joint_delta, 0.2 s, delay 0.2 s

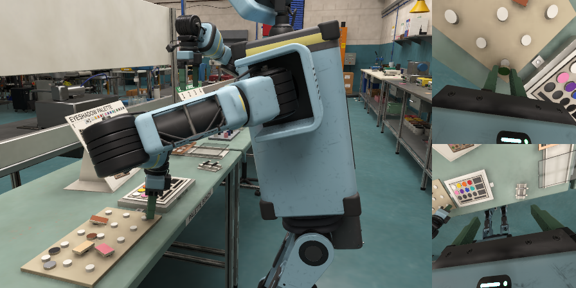R joints 109 40 -66 110 -74 115 -105, 389 -187 356, 0 0 -100, 0 -100 0, 110. L joints 86 47 -100 126 59 -82 113, 358 199 33, 15 7 -99, 49 -87 1, 25. Torso joints 500. Base. Camera -89 964 467, 30 -92 -26, -95 -31 0

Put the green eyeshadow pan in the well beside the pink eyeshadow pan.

L511503511515517485503498 B500500500
